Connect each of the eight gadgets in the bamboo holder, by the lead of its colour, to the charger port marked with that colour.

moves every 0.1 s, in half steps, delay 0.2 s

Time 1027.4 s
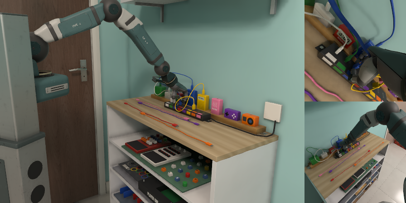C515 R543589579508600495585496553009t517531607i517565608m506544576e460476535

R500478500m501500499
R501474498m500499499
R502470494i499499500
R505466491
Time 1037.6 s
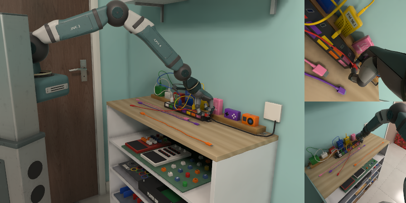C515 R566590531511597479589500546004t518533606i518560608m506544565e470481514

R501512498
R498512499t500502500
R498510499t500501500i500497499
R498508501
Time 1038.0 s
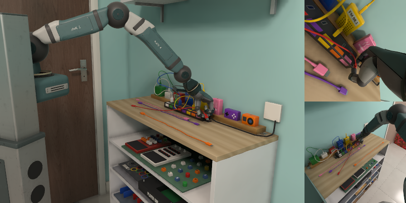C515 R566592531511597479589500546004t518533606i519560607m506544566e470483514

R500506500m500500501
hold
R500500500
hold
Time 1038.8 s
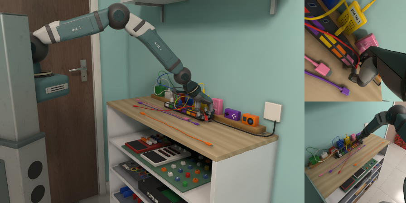C515 R566594531511597479589500546005t518533606i518560608m506544567e470483514

R501496498
R501490498m500500498
R501480496
R501468498
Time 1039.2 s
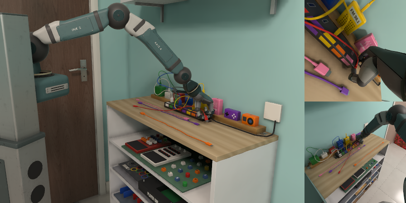C515 R566593530511597479589500546004t518533607i519560608m506544566e470483514

R496458499500500500500
R480448497
R460440493502502501500
R435444488504504501500
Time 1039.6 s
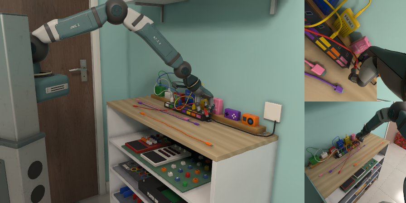C515 R564584530511597479589500546004t518532607i519560608m506544565e467476513

R415452491504504501500t500504498i500496498
R409464512504500501500m500501499
R411476537504496501500t500505497i501495497m500501498
R418490562504492501500t500506497i501494497
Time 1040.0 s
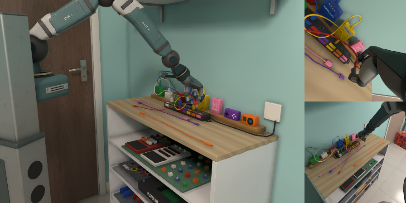C515 R548574530511598481590498544004t518533606i518560608m506544565e457459513

R428498578504488501500
R433502585504488501500t500507497i501493497
R435504586503486503500
R438506587503486503500i501493496m500500499
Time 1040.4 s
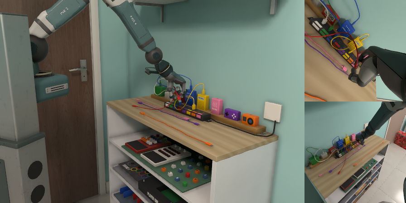C515 R532572544512598485586497551005t518533606i518560608m506545563e449452518

R448510589506486502500
R472520586506488502500
R497532576504492501500
R524538563504496501500t500506497i501494497
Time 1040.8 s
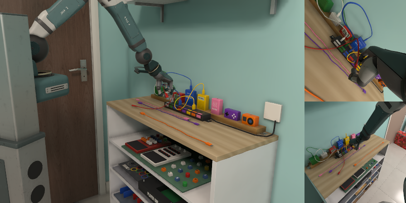C515 R522575562513599489581496559005t518533606i518560608m506545563e447452526

R540536549504500501500t501505497
R546524527504504501500t501506497
R549512510502506499500t501507497i502493497
R549506497502506499500t500506497i501494497
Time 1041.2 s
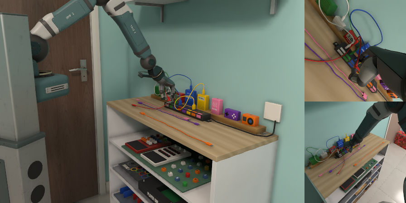C515 R529582572511599492580496559005t518533606i518560608m506545562e453462532

R546502490502508501500t500504498i501495498
R544502490502508501500i500496498m500500501
R543500493502506499500i501495498
R543502502502504499500t500505498
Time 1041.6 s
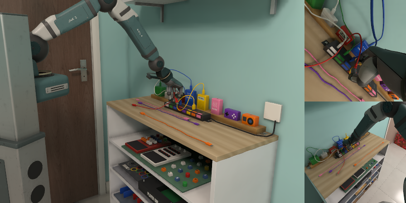C515 R539583571511599493583495555005t518533606i518559608m506545563e457467531

R541500509502504501500t500504498
R523502508i500496498
R508500502m500500501
hold
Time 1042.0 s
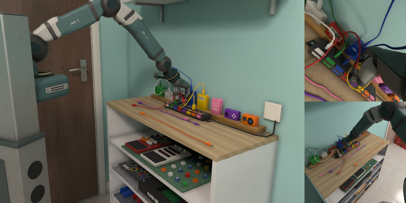C515 R547583573510599493585495553005t518533606i519560608m506545563e460472531

hold
hold
hold
hold
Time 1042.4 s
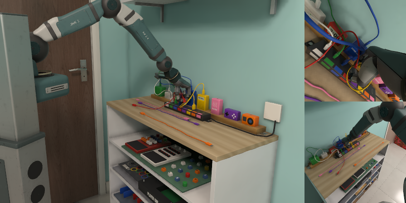C515 R547583573510599493585495553005t518533606i518560608m506545564e460472531

hold
hold
hold
hold
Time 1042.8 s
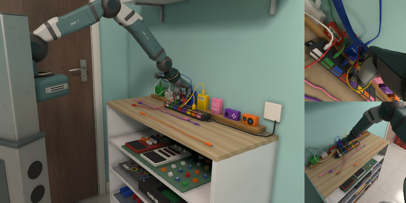C515 R547583573510599493585495553005t518533606i518560608m506545564e460472531

hold
hold
hold
hold
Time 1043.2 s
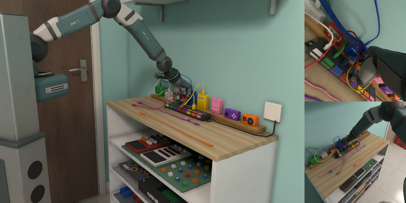C515 R547583573510599493585495553005t518533606i518560608m506545564e460472531

hold
hold
R498506506
R497512512502500501500
R497514510
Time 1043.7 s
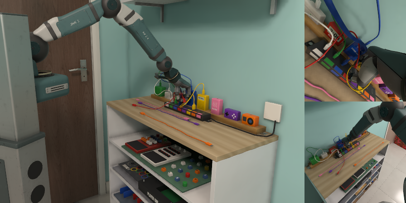C515 R546584573510599494585495553005t518533606i518560608m506545564e460472532

R498510506
R498508501
R498506501
R499506502499500502500
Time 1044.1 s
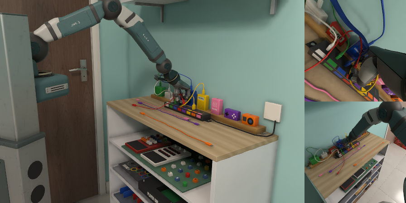C515 R546586574510599494585494553005t518533606i518560608m506545564e461474532

R500506500
R501506498
R503504497m500499501
R504504495t500505498i501495498
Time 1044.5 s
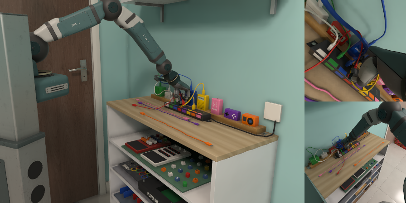C515 R546587574510599494585495553005t518533606i518560608m506545564e461474533

R504504493500500500500i501494498m500500499
R504504493t499506497i501493497
R504502493498500499500t499507497
R504502493t500508497i502492497
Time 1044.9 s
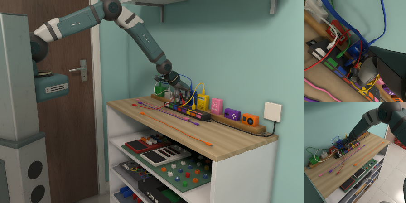C515 R546587574510599494585495553004t519533606i518560608m506545564e461474532

R504502493m500500499
R506502493
R506502493i501492496
R504504493
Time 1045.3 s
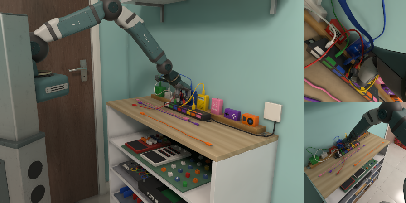C515 R547586573510599493585495553004t519533606i519559608m506545563e461474532

R505504491
hold
R503504497500500500500
hold
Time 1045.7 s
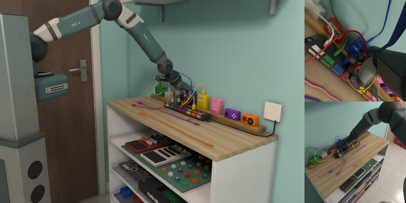C515 R548586572510599493585495552004t519533607i519559608m506545563e461474531

hold
hold
hold
Rt501515492i502486492m500500501
R501508496t502523486i504479485m500500502
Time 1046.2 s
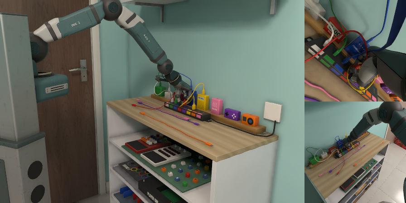C515 R548586572511599493585495552004t519533607i519559608m506545563e461474531

R501510496t503527482i505475481m500500501
R503512497
R502516499m500500499
R502518499
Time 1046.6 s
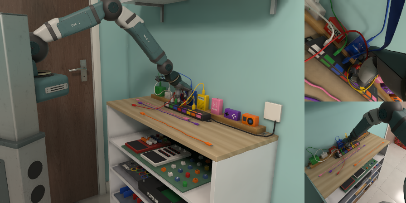C515 R548587572511599493585494552004t519533606i519559608m506545564e462475531

R502520499
R503522497
R503524497
R503526497
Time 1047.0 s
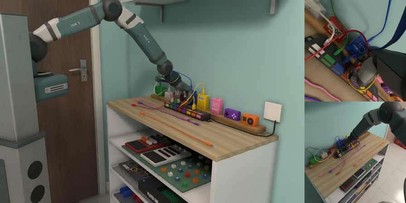C515 R548587571511599493585494552004t519533606i519559608m506545563e462475531

R502528499
R504530499
R505532497
R503528497
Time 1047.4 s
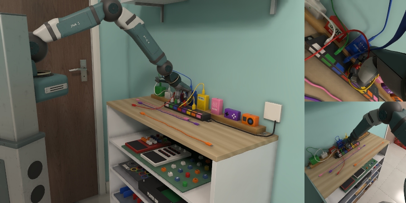C515 R548589572511599493585494552004t519533607i519559608m506545563e462476532

hold
hold
hold
hold
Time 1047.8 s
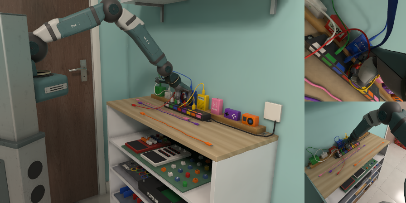C515 R548589572511599493585494553004t519533606i519559608m506545563e462476532

hold
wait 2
R502520499
R502514499
R502506501
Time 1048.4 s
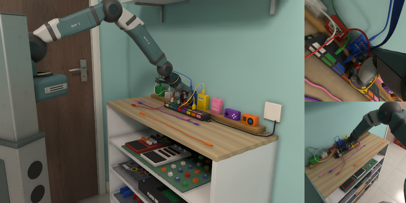C515 R548588572511599493585494553004t519533607i519559608m506545563e462476532

R500500500
hold
Rt503528480
R501500498t502526482i505477483m500501500
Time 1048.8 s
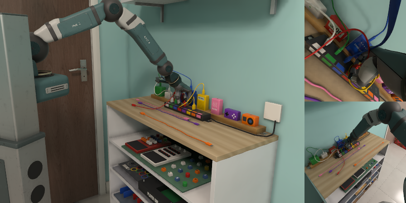C515 R548588572510599493585495553004t519533607i519559608m506545563e462475532

Rt502523485i504479486m500501499
Rt501519488i503482489m500501498
Rt501515492i503486492
Rm500500499
Rt500511494i502491495m500499503
Rt500503498i501498498m500497507
Rt499498499i500504499m500498511
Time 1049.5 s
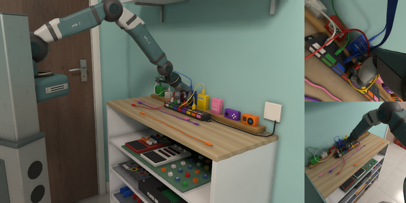C515 R548588572510599493585495553005t519533607i518559608m506545562e462475532

Ri499505499m500499510
Rt499497500i499505500m500501509
R500500500
Rm500501504
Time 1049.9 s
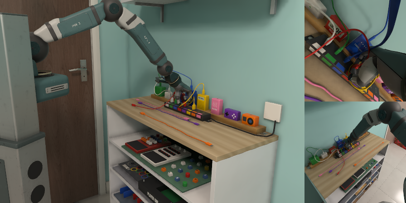C515 R547588571510599493585495552008t518531606i518563607m506543573e462475532

Rt500501500m500501500
Rt500501500m500500498
hold
R500492500
R500482500
R501476498i500499500
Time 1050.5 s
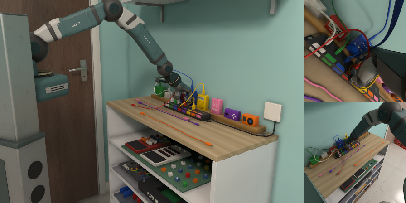C515 R547588571510599493585495553009t518530607i518565608m506544574e462475531

R501472498
R502466494
R503460490498500499500
R496458486
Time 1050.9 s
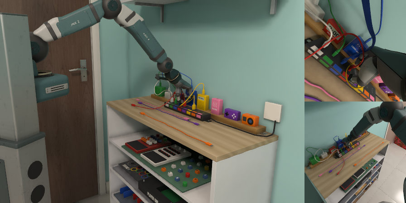C515 R548583571511599493585495552008t518531607i518564608m506544574e460471530

R488454484i500499500
R478454481
R473456478
R482472484
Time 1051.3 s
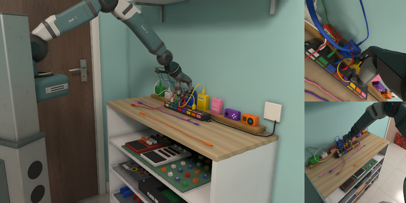C515 R546573568511599492585495552008t518531607i518564608m506544574e455463528

R493490494500500500500
hold
hold
hold
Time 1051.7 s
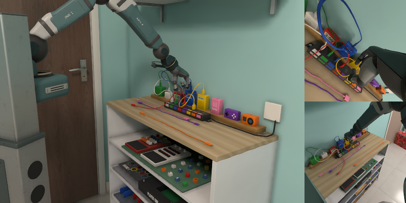C515 R543568566511599492585495552008t518531607i518563608m506543574e453459526

R488494490506512510500t500499500i500501500
R476490483512524518500
R469488477513528520500
R467488476513528520500
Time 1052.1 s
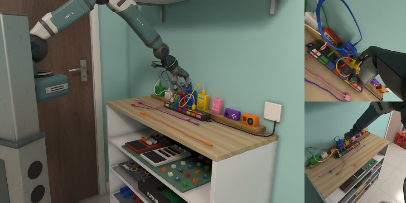C515 R541568565506600494588497547008t518530607i518564608m506543574e452457525

R469488479513530520500
R468488481511530520500
R468490481511530520500
R467490483511530520500
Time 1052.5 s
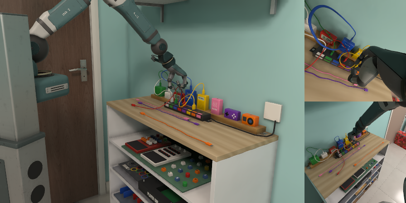C515 R533565560491600504596507527009t517530607i518564608m506543574e448453522

R467490485509530519500
R466490488509530519500
R463492492509532519500
R462494494509532519500
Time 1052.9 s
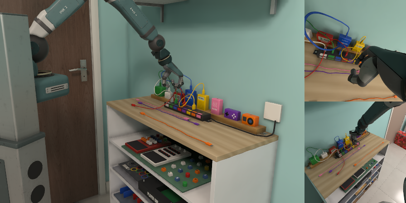C515 R526563557480597515598520506009t517530607i518564608m506543574e445449521

R459494497507530519500
R459494499507530521500
R458494503505532520500
R457494507505532520500
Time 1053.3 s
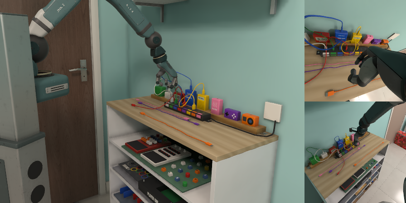C515 R517561557472592527593533485009t517530607i518564608m506543574e441446520

R456496508503532519500
R455498512503532519500
R458500517501532519500
R459502520499532518500
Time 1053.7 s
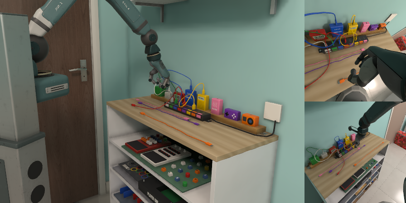C515 R507560558467586538581547465009t517530607i518564608m506543574e438444520

R460502524499532518500
R463502529497532520500
R464504533495532519500
R465508536493532519500
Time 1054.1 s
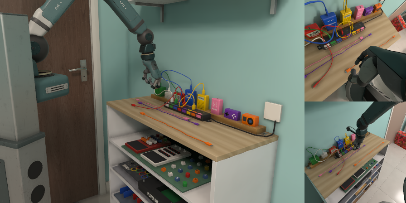C515 R498560563465582546563557447009t517530607i518564608m506543574e436443523

R466508540491532516500
R467508543489530516500
R469510545487530515500
R469512545486532515500
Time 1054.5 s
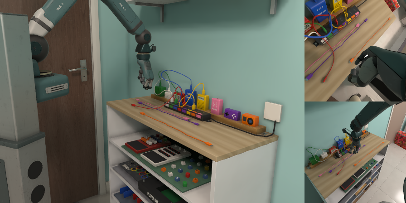C515 R491561572467580550540560431009t517530607i518564608m506543574e436445529

R471512546484532512500
R473512544482530512500
R475514545481530509500
R479518544479530507500
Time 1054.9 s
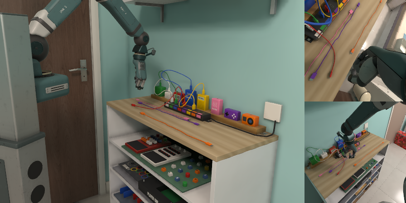C515 R484564581470582548516554418009t517530607i518564608m506543574e437450537

R480520542478530506500
R482522543478530504500
R486524542477528502500
R489526540477528502500
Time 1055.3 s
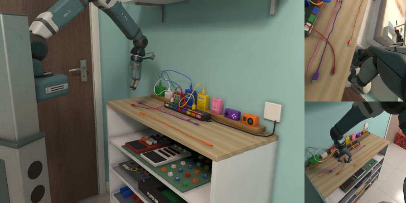C515 R479568591476588541494541409009t517530607i518564608m506543574e438458547

R492528537477528500500
R493530533476528497500
R495534524476528497500
R497538518476528497500
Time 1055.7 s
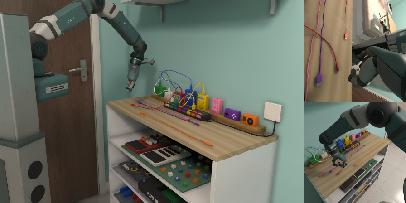C515 R477574599483594529474524407009t517530607i518564608m506543574e440471557

R497540510476528495500
R498540506479526494500
R499526502487516496500
hold
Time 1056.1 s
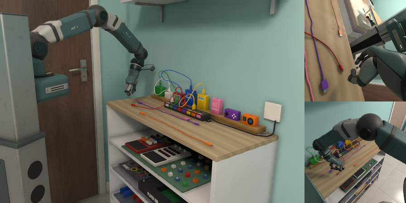C515 R476583602490599514455508411009t517530607i518564608m506543574e442484563

hold
hold
hold
R512526495500502500500
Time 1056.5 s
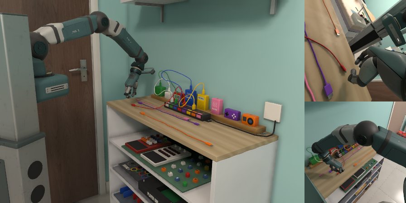C515 R476585602492599510451505413009t517530607i518564608m506543574e443486564

R521550491500504500500
R517548492
R507532498
R501522498
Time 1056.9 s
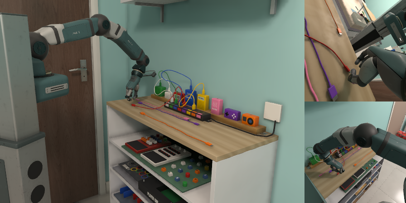C515 R479591601492599510449505414009t517530607i518564608m506543574e445493564

R500516500
R502510501500500500500
hold
hold
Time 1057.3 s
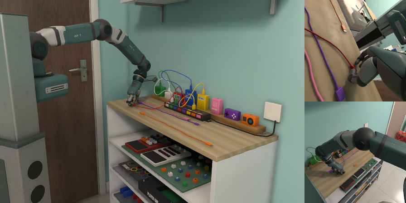C515 R479596601492599510449505414009t517530607i518564608m506543574e446495564

hold
Rt500505500i500495500
hold
Ri500495500
Ri501495500
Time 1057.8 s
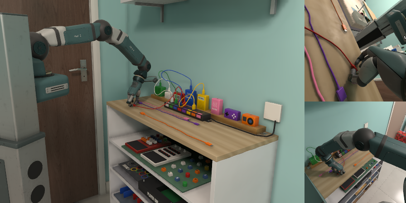C515 R480596601492599510449505414006t517532607i518562608m506543574e446495564

Rt500501500i501495500
Rt500497500i501495500
Rt500496500i500495500
Rt500499499i500499499
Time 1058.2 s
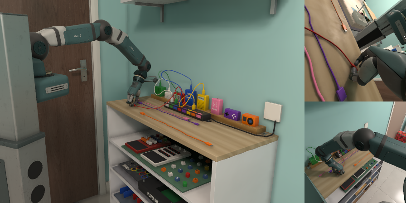C515 R480596601492599510449505414000t518535607i519557608m506543574e446495564

Rt500503498i500498498m500500499
Rt501506498i501497498m500500497
Rt501507498i501495498
Rm500500497
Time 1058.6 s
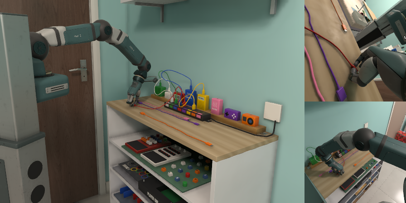C515 R480596601492599510449505414000t517534606i519554607m506544574e446495564

Ri501495497m500500497
Rt501506498m500500497
Ri501494497m500500497
Rm500500497
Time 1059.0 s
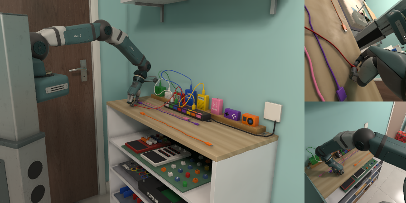C515 R480596601492599510449505414000t518535606i519553608m506544569e446495564

hold
R500496500m500500497
R500490500
R500484500
